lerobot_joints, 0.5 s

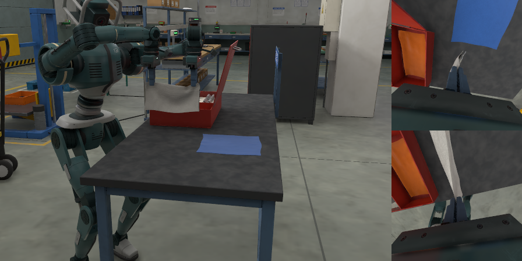R joints 114 5 -91 93 -66 90 -122, 361 65 235, 0 0 -100, 50 -87 0, 3. L joints 100 31 -81 80 96 -105 81, 521 159 237, 0 0 -100, 50 -86 0, 3. Torso joints 386. Base. Camera 1591 -1067 503, -63 73 -28, 76 65 1
{"right_j1.pos": 114.1, "right_j2.pos": 4.5, "right_j3.pos": -91.2, "right_j4.pos": 93.2, "right_j5.pos": -65.9, "right_j6.pos": 89.5, "right_j7.pos": -121.7, "right_grip.pos": 2, "left_j1.pos": 100.2, "left_j2.pos": 30.7, "left_j3.pos": -81.0, "left_j4.pos": 79.7, "left_j5.pos": 96.4, "left_j6.pos": -105.3, "left_j7.pos": 80.7, "left_grip.pos": 2, "t1.pos": 386.2, "forward.pos": 0.0, "left.pos": 0.0, "turn_left.pos": 0.0}

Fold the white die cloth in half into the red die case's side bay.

{"right_j1.pos": 114.1, "right_j2.pos": 4.4, "right_j3.pos": -91.2, "right_j4.pos": 93.1, "right_j5.pos": -65.9, "right_j6.pos": 89.6, "right_j7.pos": -121.7, "right_grip.pos": 5, "left_j1.pos": 100.2, "left_j2.pos": 30.8, "left_j3.pos": -81.0, "left_j4.pos": 79.8, "left_j5.pos": 96.4, "left_j6.pos": -105.3, "left_j7.pos": 80.7, "left_grip.pos": 5, "t1.pos": 386.2, "forward.pos": -35.0, "left.pos": 58.7, "turn_left.pos": 0.0}
